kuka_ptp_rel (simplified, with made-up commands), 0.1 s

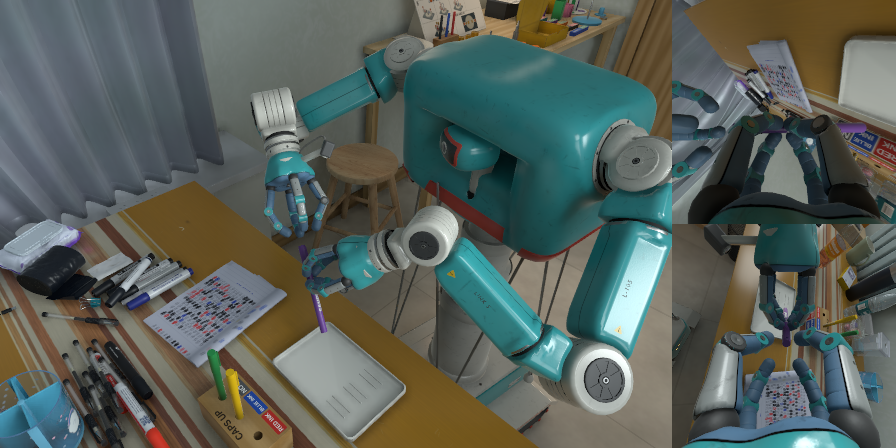R joints 59 34 -30 107 76 -75 84, 488 -23 187, 20 73 -65, 96 -28 -1, 34, tips 0 -24 123, 24 0 123, 0 24 123, -24 0 123. L joints 46 29 -30 118 44 -74 21, 506 44 135, 53 -61 -59, -46 38 -81, 8, tips 0 9 121, 10 0 122, 0 -13 122, -13 0 122. Torso joints 325. Base. Camera 787 529 680, -44 -66 -61, -83 55 0

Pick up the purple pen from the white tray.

L: PTP_REL {A1 0.23, A2 -0.21, A3 -0.12, A4 0.11, A5 -0.20, A6 -0.28, A7 0.31}
L: GRIP(0.0)
